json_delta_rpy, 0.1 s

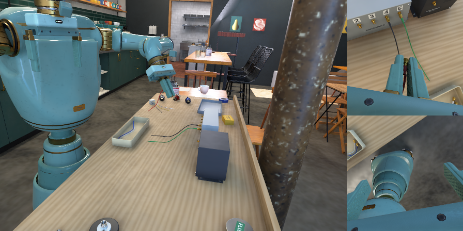R 385 -223 1161, 0 0 -100, 0 -100 0, 110. L 527 140 1030, 58 -14 -80, -23 -97 0, 7. Base. Camera 947 -591 1255, -45 82 -35, 87 50 5

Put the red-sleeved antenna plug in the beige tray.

{"left": {"position": {"x": -14.9, "y": -16.5, "z": 0.6}, "rotation": {"roll": 0.6, "pitch": 1.2, "yaw": -7.7}, "grip": 0.04}}
